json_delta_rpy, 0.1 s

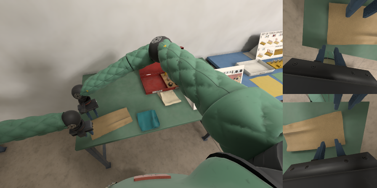R 613 194 87, -25 -10 -96, -26 97 -3, 31. L 501 227 80, 5 -8 -100, 5 -100 8, 28. Base. Head -14 49. Camera 141 -13 795, 63 -17 -76, -25 -97 1

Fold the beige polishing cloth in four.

{"right": {"position": {"x": 1.0, "y": 10.4, "z": -2.8}, "rotation": {"roll": -0.4, "pitch": 0.5, "yaw": -0.7}}, "left": {"position": {"x": 0.1, "y": 0.0, "z": -1.8}, "rotation": {"roll": 0.4, "pitch": 0.7, "yaw": 2.7}, "grip": 0.28}}
